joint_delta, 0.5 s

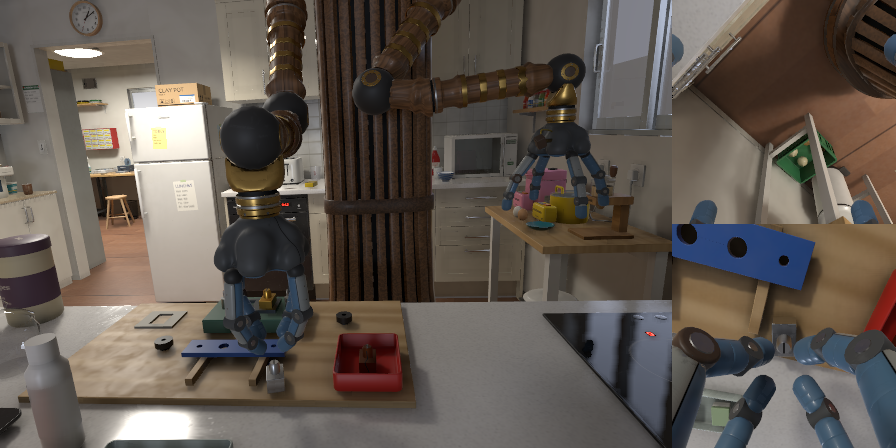R joints -2 29 0 62 0 -90 -55, 748 -217 945, 0 0 -100, 55 84 0, 30, tips 0 -24 178, 24 0 179, 0 25 179, -24 0 179. L joints -64 47 130 132 -34 -96 9, 338 382 1044, 0 0 -100, 0 -100 0, 195, tips 0 110 179, 110 0 179, 0 -110 179, -110 0 179. Torso joints 665. Camera 1289 -91 1231, -97 -4 -22, -3 100 -5

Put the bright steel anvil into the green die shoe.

R500504500469500527505501t500500500i500500500m500499500r500500500
